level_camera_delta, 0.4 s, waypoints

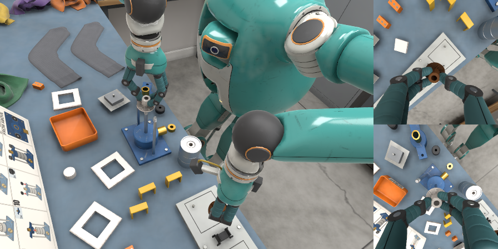R -47 449 474, 0 100 1, 98 0 -21, 12, tips 0 -16 145, 12 11 146, -12 15 146. L 135 507 230, 0 100 0, 30 -1 95, 11, tips 0 14 144, 12 -14 146, -12 -14 146. Base. Camera 629, 9 75 66, 99 -12 0

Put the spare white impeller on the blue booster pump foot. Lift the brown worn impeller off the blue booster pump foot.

R500529499500500500488t500510496i500493497m500490496 L500500500500500500489t500481491i500517492m500516493 B500500500
